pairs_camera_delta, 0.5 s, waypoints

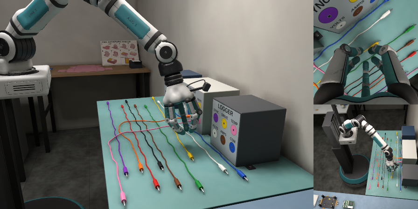R 97 79 816, 25 97 6, -94 26 -21, 31, tips 0 -24 146, 23 -7 146, 14 19 146, -14 19 146, -23 -8 147. Base. Camera 393, -1 -96 -29

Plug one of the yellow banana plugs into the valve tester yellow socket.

position x=+2 y=+16 z=-17 rotation rx=+9.9 ry=+14.7 rz=+14.9 grip=+1 thumb thumb_x=+0 thumb_y=+0 thumb_z=+0 index index_x=+0 index_y=+0 index_z=+0 middle middle_x=+0 middle_y=+0 middle_z=+0 ring ring_x=+0 ring_y=+0 ring_z=-1 little little_x=+0 little_y=+0 little_z=+0
